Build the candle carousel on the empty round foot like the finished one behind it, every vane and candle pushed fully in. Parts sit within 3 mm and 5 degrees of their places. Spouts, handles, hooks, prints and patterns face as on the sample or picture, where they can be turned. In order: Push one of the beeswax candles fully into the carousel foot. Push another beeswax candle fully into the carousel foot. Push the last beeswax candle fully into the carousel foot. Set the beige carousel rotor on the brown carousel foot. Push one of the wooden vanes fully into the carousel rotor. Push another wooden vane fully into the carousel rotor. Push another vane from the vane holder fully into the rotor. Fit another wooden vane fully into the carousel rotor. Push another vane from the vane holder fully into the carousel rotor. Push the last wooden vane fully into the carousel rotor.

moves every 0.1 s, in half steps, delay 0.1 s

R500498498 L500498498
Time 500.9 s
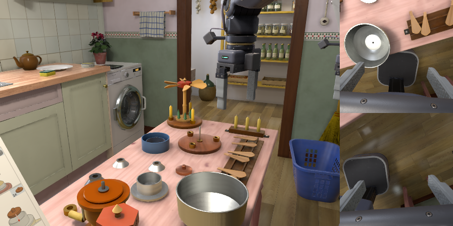C518 R635555466500600500574500567110e674468404 L540547417500600500574500567110e551469342

B502498501
B506491504
B512482508
B518474513
B524466517
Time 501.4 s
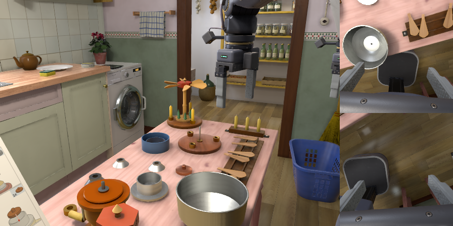C518 R635555471500600500573500568110e674468409 L540547421500600500573500568110e552470345

B530458520
L502500502 B533454522
L502500500 B536450524
B539446526
B540444527
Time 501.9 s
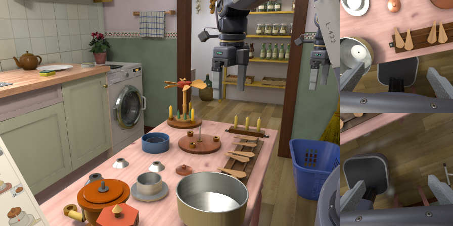C518 R630555501500600500567500574110e675468439 L540547443500600500567500574110e557470367

B540444527
B540445527
B538448526
B535452524
B531456522
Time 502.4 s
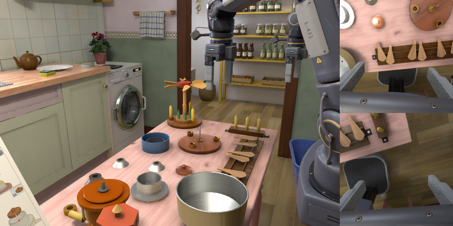C518 R621555536500600500560500580110e671468479 L537547470500600500560500580110e562470395

B526463517
B521470514
B515479510
B508488506
hold
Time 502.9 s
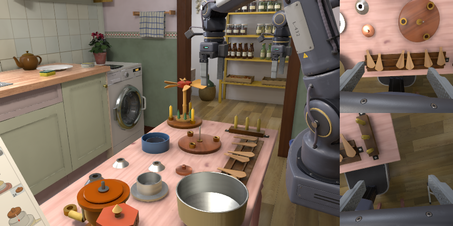C518 R615555555500600500555500583110e668468504 L534547485500600500555500583110e564469414

R502498496
hold
hold
hold
hold
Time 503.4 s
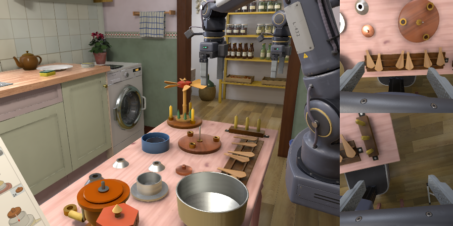C518 R615555555500600500555500583110e668468505 L534547484500600500555500583110e564469414

hold
R490508496500500500460
R476522495500500500460
R454542491500500500460
R434558490500500500460
R424568488500500500460
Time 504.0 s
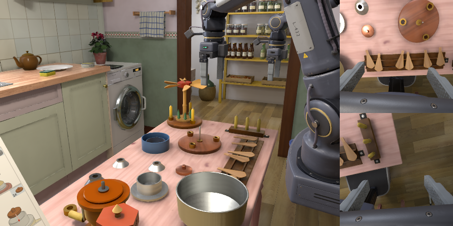C518 R610560555500600500555500583089e664468509 L534547484500600500555500583110e563470414

R422572488502500502460
R422572486502500502465
R422572486
R420570488
R424568490
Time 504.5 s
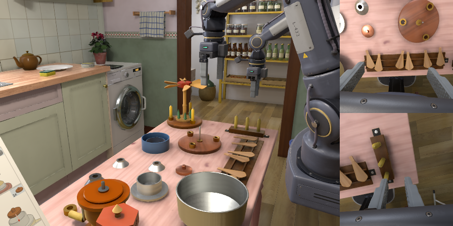C518 R587581551500600500556500583028e640475527 L534547484500600500555500583110e564469414

R434560490
R448546491
R468528495
R484514496
hold
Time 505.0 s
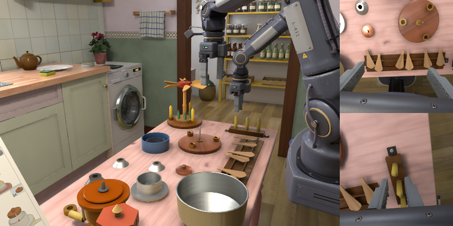C518 R573594550500600500556500583028e628481532 L534547484500600500555500583110e564469414

hold
hold
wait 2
R502496498
hold
hold
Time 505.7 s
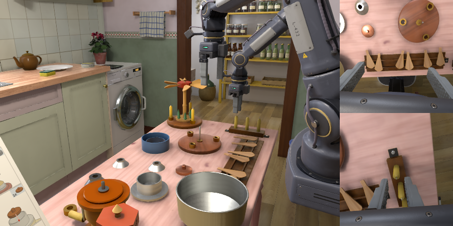C518 R573594549500600500556500583028e627481532 L534547484500600500555500583110e564469414

R502498496
hold
R502500498
R500510500
R500522500
R500534500
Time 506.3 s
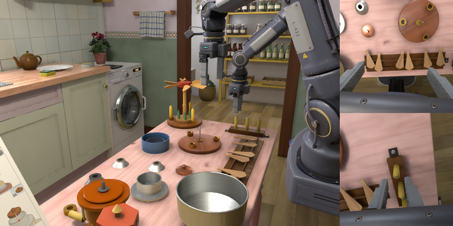C518 R573595549500600500555500583028e627482532 L534547484500600500555500583110e564469414

R502542498
R502540498
R502534498
R500522498
R500512498
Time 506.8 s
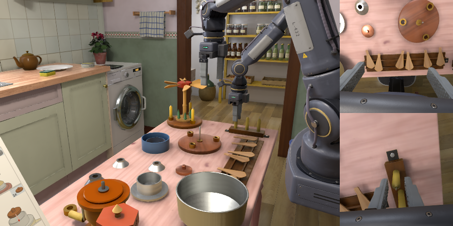C518 R573605549500600500556500583028e621486535 L534547484500600500555500583110e564469414

hold
hold
R500500498500500500472
hold
hold
hold
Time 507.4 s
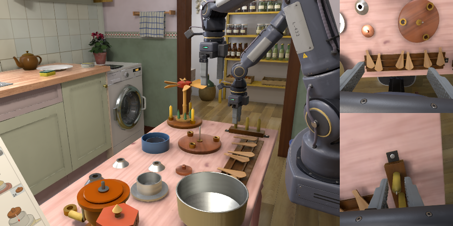C518 R572607549500600500556500583024e620487536 L534547484500600500555500583110e564469414

hold
hold
R502496498 L500498496
R502486498 L498498486
R502472498 L493500468
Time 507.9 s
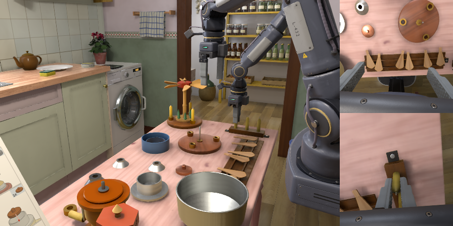C518 R573606549500600500556500583013e620487536 L534547484500600500555500583110e564469414

R500452498 L485500442
R496440492 L476498421
R479454464 L472498407
R458480435 L472498403
R444494415 L470500401
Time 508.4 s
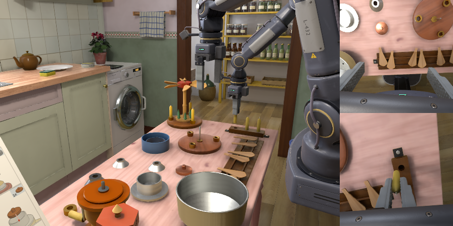C518 R570596545500600500556500583013e625482531 L529547466500600500555500583110e565468402

R438494411 L470500401
R434494414 L472498403
R430492416 L474498405
R426492420 L478498420
R420492424e439522471 L485500440
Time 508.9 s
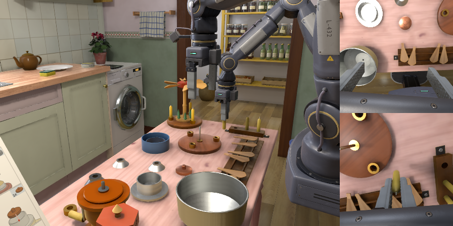C518 R552594522500600500556500583013e612482523 L521547441500600500555500583110e570467385

R418494432e439526473 L491500464
R414494436e435532470 L496498482
R413494442 L500498494
R413498444 L502498498
R429510456
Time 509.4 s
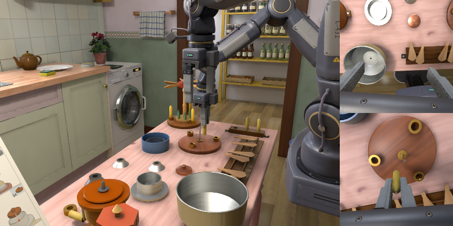C518 R529593505500600500556500583013e596489515 L519547434500600500555500583110e573468381

R449520471
R474520487
R494514496
R502506500
hold
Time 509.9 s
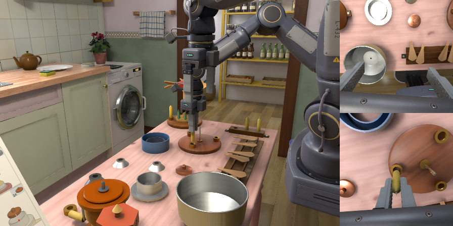C518 R520597499500600500556500583013e586497510 L519547434500600500555500583110e573468381

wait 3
R504498502 L504498500
hold
hold
L504498500
hold
R502500502
R498504502
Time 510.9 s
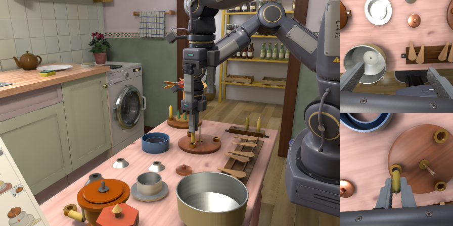C518 R520597500500600500556500583013e586497510 L519547434500600500555500583110e573468381

R496508502
R498510502
R502512502
R504518500
R504522500
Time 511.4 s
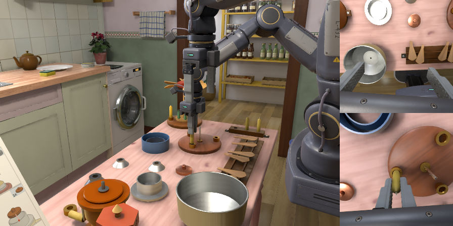C518 R519600500500600500556500583013e585498510 L519547434500600500555500583110e573468381

R502524500
R502528500
R502526500
R502520500
hold
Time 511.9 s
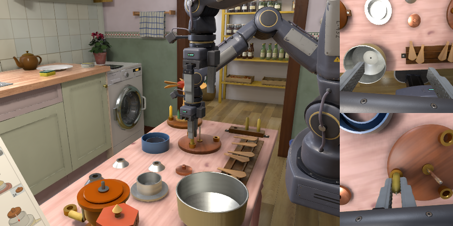C518 R519604500500600500556500583013e583501510 L519547434500600500555500583110e573467381

hold
R502510500
R504500500
R504498500
hold
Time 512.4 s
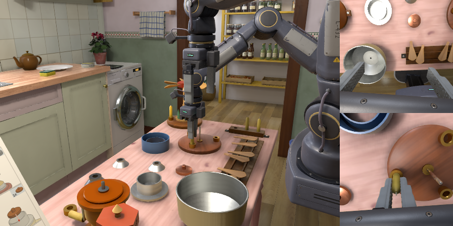C518 R519604500500600500556500583013e583501510 L519547434500600500555500583110e573468381

hold
hold
R502498500500500500515
hold
hold
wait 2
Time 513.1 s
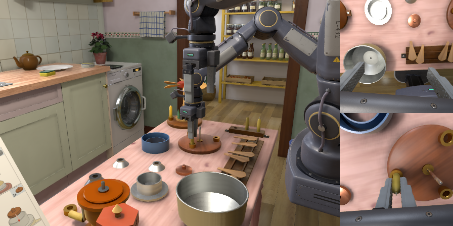C518 R519604500500600500556500583014e583500510 L519547434500600500555500583110e573468381

hold
R502496500
R502484500
R502468500
R502448500
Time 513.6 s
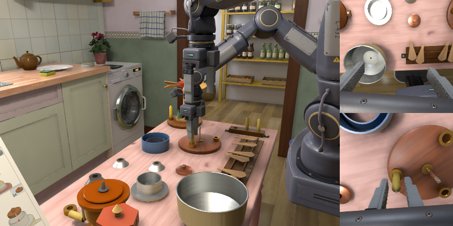C518 R519602500500600500556500583028e584500510 L519547434500600500555500583110e573468381

R506430504
R528430517
R553444533
R577470550
R591496560
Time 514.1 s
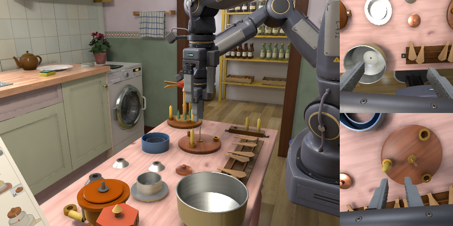C518 R526586505500600500556500583028e593490512 L519547434500600500555500583110e573468381

R598510566e567470542
R598514566e567476540
R598514566e567478534
R598514564e565480528
R598512564e563484527 L502498500
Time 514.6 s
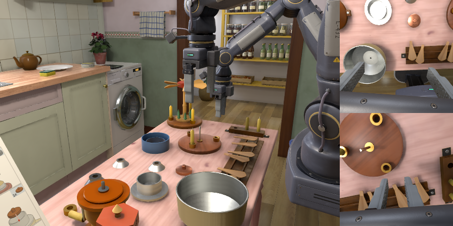C518 R551589522499600500556500583028e611482521 L519547434500600500555500583110e573468381

R600514566
R595514562
R595514562
R583512556
R569510544
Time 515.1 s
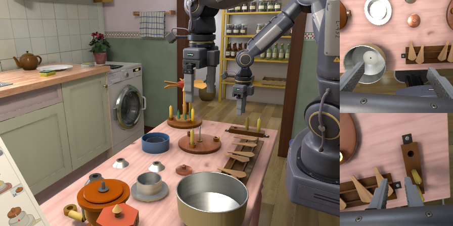C518 R576593539500600500556500583028e628478527 L519547434500600500555500583110e573467381

R545506527
R522502513
R508500504
hold
hold
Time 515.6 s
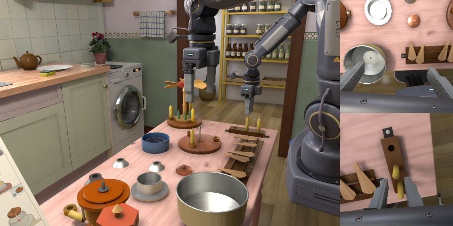C518 R584594544500600500556500583028e634477529 L519547434500600500555500583110e573467381

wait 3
R500498498
hold
R500500498
hold
hold
R500508500
R500520500
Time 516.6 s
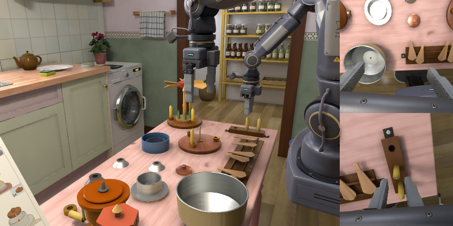C518 R584595544500600500556500583028e634477529 L519547434500600500555500583110e573467381

R500534500
R500542500
R500540500
R502532500
R502522498
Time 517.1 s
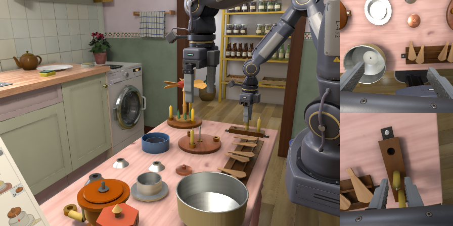C518 R583604544500600500556500583028e628481532 L519547434500600500555500583110e573467381

R502512498
hold
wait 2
R502500500500500500472
hold
hold
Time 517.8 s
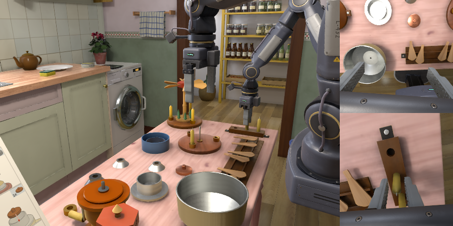C518 R583607544500600500556500583028e626483533 L519547434500600500555500583110e573467381

hold
hold
hold
R500492498
R500480498
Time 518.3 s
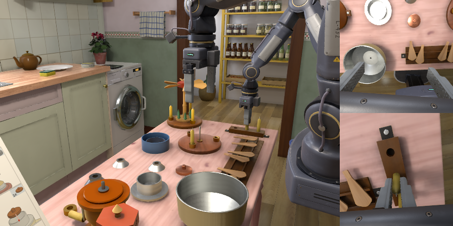C518 R583607544500600500556500583013e626483533 L519547434500600500555500583110e573467381

R500462500
R502444500
R480446492
R442468483
R407488478
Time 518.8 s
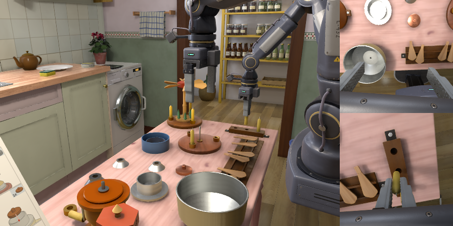C518 R580596543500600500556500583013e631479530 L520547434500600500555500583110e573467381

R391494475
R391494475
R393492475
R393492475
R391492473
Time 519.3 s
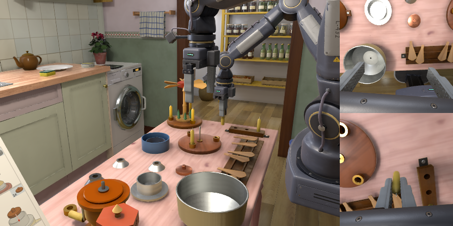C518 R552594537500600500556500583013e614485528 L519547434500600500555500583110e573467381

R391494475
R393496475
R405504478e434554486
R422514480e442554489
R450518489
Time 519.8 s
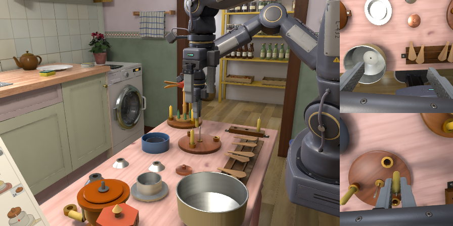C518 R524594530501600500556500583013e594497524 L519547434500600500555500583110e573468381

R476516495
R494510498
hold
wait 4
R504498502
hold
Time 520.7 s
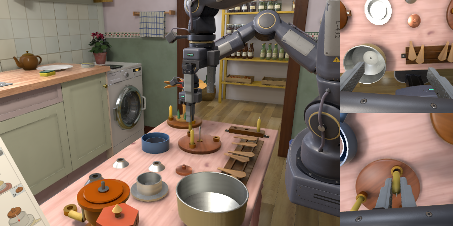C518 R519597529500600500556500583013e589502523 L519547434500600500555500583110e573468381

hold
hold
R502502500
R502506500
R504510500
R504514500
